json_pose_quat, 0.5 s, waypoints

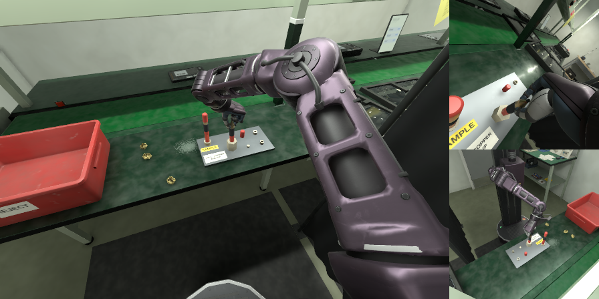R 610 -120 882, 1 -1 -100, 44 -90 1, 6, tips 12 26 104, 13 52 105, 6 37 54, -8 34 49, -18 34 44. Camera 123 -20 1275, 68 -10 -72, -15 -99 -1
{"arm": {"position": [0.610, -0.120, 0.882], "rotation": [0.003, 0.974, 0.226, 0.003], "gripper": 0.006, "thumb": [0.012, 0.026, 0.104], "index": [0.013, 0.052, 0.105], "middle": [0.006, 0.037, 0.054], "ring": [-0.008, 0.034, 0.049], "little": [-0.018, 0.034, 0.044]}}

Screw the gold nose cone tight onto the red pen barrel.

{"arm": {"position": [0.610, -0.119, 0.881], "rotation": [0.001, 0.751, 0.661, 0.000], "gripper": 0.012, "thumb": [0.012, 0.021, 0.104], "index": [0.013, 0.055, 0.105], "middle": [0.006, 0.037, 0.055], "ring": [-0.008, 0.034, 0.050], "little": [-0.018, 0.034, 0.045]}}
